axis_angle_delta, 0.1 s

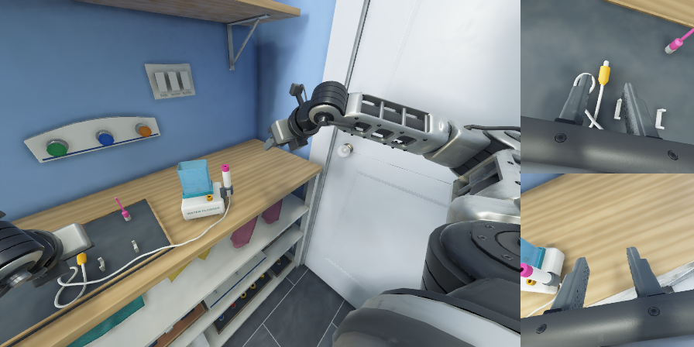R 467 -365 214, 75 -8 -66, -10 -99 0, 44. L 517 148 84, 67 11 -73, 16 -99 0, 36. Camera 112 -52 418, 68 -49 -55, -59 -81 0

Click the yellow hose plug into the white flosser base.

right position: 0.0 0.0 0.0
left position: 0.4 0.0 -0.6; rotation: -0.27 0.02 -0.96 0.1
